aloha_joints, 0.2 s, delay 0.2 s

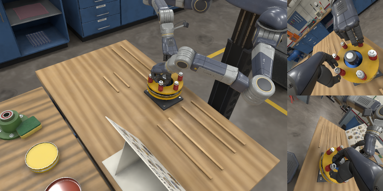R joints 50 86 -89 118 90 -55 -6, 378 -56 165, 0 0 -100, 31 95 1, 28, tips 15 25 124, 23 68 125, 6 68 125, -10 41 62, -22 40 56. L joints 32 76 -76 84 94 -70 -33, 504 34 164, 1 0 -100, -18 98 0, 28, tips 15 -26 124, 24 -69 125, 6 -69 125, -10 -41 61, -22 -40 55. Torso joints 620. Base. Camera 1051 695 896, -40 -59 -70, -85 53 4
[0.563, 1.334, -1.331, 1.466, 1.642, -1.217, -0.576, 0.29, 0.015, -0.026, 0.124, 0.024, -0.069, 0.125, 0.006, -0.069, 0.125, -0.010, -0.041, 0.061, -0.022, -0.040, 0.055, 0.880, 1.501, -1.562, 2.056, 1.568, -0.962, -0.100, 0.29, 0.015, 0.025, 0.124, 0.023, 0.068, 0.125, 0.006, 0.068, 0.125, -0.010, 0.041, 0.062, -0.022, 0.040, 0.056, 0.620, 0.000, 0.000, 0.000]

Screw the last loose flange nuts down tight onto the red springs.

[0.543, 1.341, -1.307, 1.381, 1.664, -1.242, -0.643, 0.30, 0.015, -0.025, 0.125, 0.024, -0.069, 0.125, 0.006, -0.069, 0.125, -0.010, -0.041, 0.063, -0.022, -0.040, 0.058, 0.849, 1.492, -1.543, 1.972, 1.603, -0.982, -0.164, 0.31, 0.015, 0.025, 0.124, 0.023, 0.069, 0.125, 0.006, 0.068, 0.125, -0.010, 0.041, 0.064, -0.022, 0.040, 0.058, 0.620, 0.000, 0.000, 0.000]
